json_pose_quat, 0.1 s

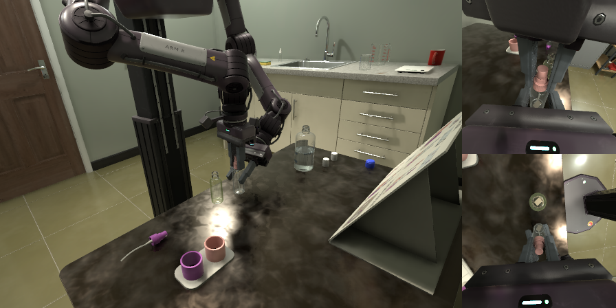R 346 -103 95, 0 0 -100, -96 26 0, 21. L 346 -112 54, -2 -88 -47, -100 2 0, 33. Base. Camera 743 -646 436, -55 72 -42, 81 59 -6
{"right": {"position": [0.346, -0.103, 0.095], "rotation": [0.001, -0.607, 0.795, 0.000], "gripper": 0.021}, "left": {"position": [0.346, -0.112, 0.054], "rotation": [0.369, 0.599, -0.613, 0.360], "gripper": 0.033}, "base": [0.000, 0.000, 0.000]}

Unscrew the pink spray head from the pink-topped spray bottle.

{"right": {"rotation": [0.001, -0.606, 0.795, 0.001], "gripper": 0.038}, "left": {"position": [0.346, -0.111, 0.052], "rotation": [0.368, 0.600, -0.613, 0.359], "gripper": 0.024}}
